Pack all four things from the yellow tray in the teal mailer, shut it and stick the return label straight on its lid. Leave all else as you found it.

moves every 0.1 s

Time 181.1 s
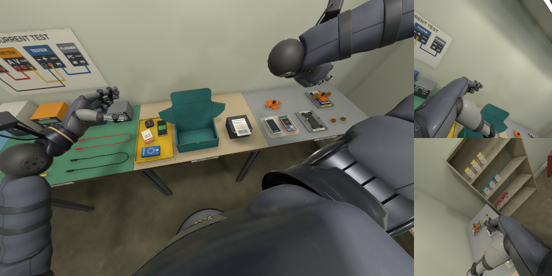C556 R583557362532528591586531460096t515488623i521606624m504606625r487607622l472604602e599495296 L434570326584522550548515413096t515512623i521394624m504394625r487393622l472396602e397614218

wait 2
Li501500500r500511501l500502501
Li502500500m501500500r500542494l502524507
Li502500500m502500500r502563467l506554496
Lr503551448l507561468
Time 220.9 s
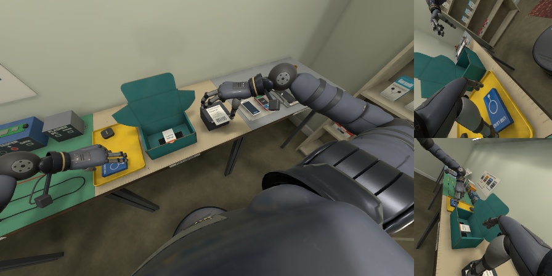C556 R510592341462593505408462511096t515488623i523606624m506606625r490540566l479539560e618573299 L403628304489595530408502460096t515512623i524394624m507394626r490460566l479461559e372580205

L499522502
L499519502
L500517502
L500510501
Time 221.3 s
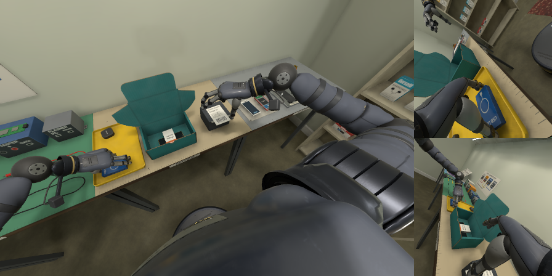C556 R510592341462593505408462511096t515488623i523606624m506606625r490540566l479539560e618573299 L403637305489595530408502460096t515512623i524394624m507394626r490460566l479461559e373584206

hold
hold
hold
Lt500491501i499505501m500505499
hold
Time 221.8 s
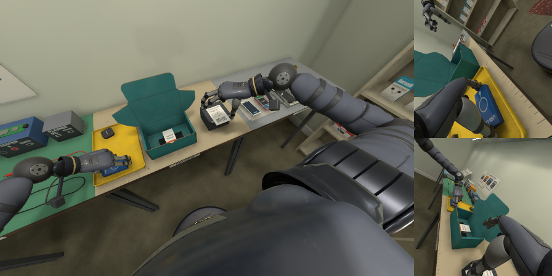C556 R510592341462593505408462511096t515488623i523606624m506606625r490540566l479539560e618573299 L403637305489595530408502460096t515510624i524396625m507395625r490460566l479461559e373584206

Lt500492501i500506501m500505500
Lt500500501i500501500m500506500
Lt500494501i500503501m500503501
Lt501488502i500504502m500503501r500500498l500500499
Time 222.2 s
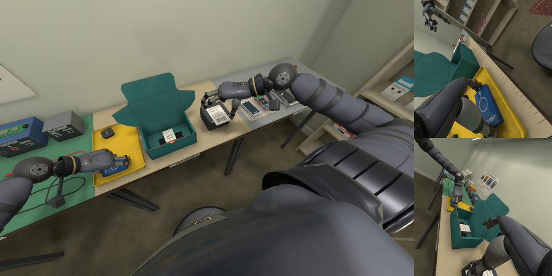C556 R510592341462593505408462511096t515488623i523606624m506606625r490540566l479539560e618573299 L403637305489595530408502460093t515507624i524398625m507399625r490460566l479461559e373584206

Lt501482502i500506502m500505501r500500497l500500497
Lt500485502i499509502m500507500
Lr500500497l501500497
Lr500500497
Ll501499498
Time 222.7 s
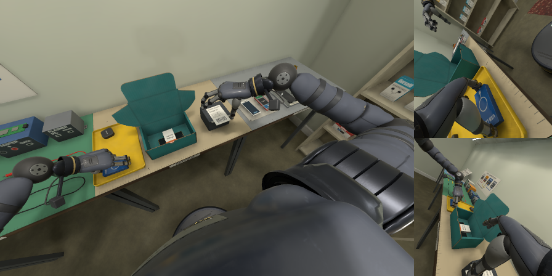C556 R510592341462593505408462511096t515488623i523606624m506606625r490540566l479539560e618573299 L403637305489595530408502460092t515505624i524398625m507399625r490460562l479460556e373584206

Lr500500497l500500498
hold
L500492501r500499497l500500498
L501477501e495489501
L508465506
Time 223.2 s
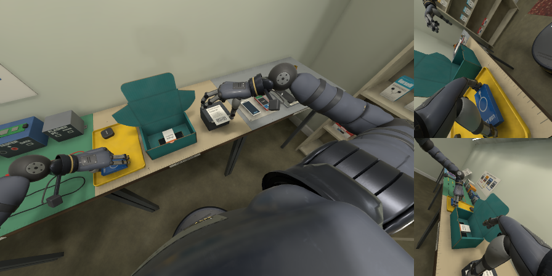C556 R510592341462593505408462511096t515488623i523606624m506606625r490540566l479539560e618573299 L403633305489595530408502460091t515505624i524398625m507399625r490459558l479460553e372582206

L519459515t501485502r499499498l500499499
L530460524500499500500
L538465530
L544473533r500498499l500499499
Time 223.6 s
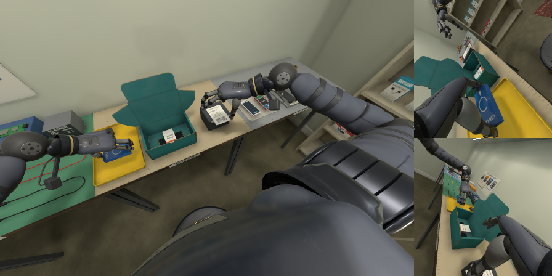C556 R510592341463593505408462511096t515488623i523606624m506606625r490540566l479539560e618573299 L415616314489595530409502459091t515505624i524398625m507400625r490458556l478459552e372581218

L547480533500499500500
L550488533
L552494533
L552499532
